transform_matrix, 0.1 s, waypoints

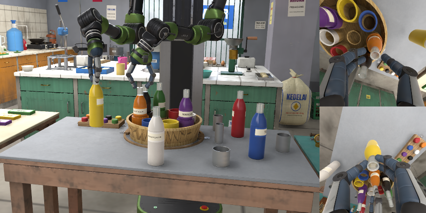R 519 -365 1020, 1 0 -100, -91 -42 0, 13, tips 0 -17 144, 12 13 146, -12 13 146. L 445 -192 985, -1 1 -100, 21 -98 -1, 35, tips 0 28 145, 12 -23 146, -12 -23 147. Base. Camera 1805 -100 1210, -97 -1 -23, -1 100 1
right matrix: 0.424 -0.906 0.005 0.519 -0.906 -0.424 -0.002 -0.365 0.004 -0.004 -1.000 1.020; gripper: 0.013; thumb: 0.000 -0.017 0.144; index: 0.012 0.013 0.146; middle: -0.012 0.013 0.146
left matrix: 0.979 0.205 -0.008 0.445 0.205 -0.979 0.012 -0.192 -0.005 -0.013 -1.000 0.985; gripper: 0.035; thumb: 0.000 0.028 0.145; index: 0.012 -0.023 0.146; middle: -0.012 -0.023 0.147
base: 0.000 0.000 0.000

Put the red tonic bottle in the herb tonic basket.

right matrix: 0.460 -0.888 0.003 0.518 -0.888 -0.460 0.000 -0.305 0.001 -0.003 -1.000 1.060; gripper: 0.000; thumb: 0.000 -0.004 0.139; index: 0.012 0.001 0.141; middle: -0.012 0.003 0.142
left matrix: 0.943 0.334 -0.005 0.434 0.334 -0.943 0.005 -0.102 -0.004 -0.006 -1.000 1.005; gripper: 0.036; thumb: 0.000 0.028 0.146; index: 0.012 -0.026 0.146; middle: -0.012 -0.026 0.147
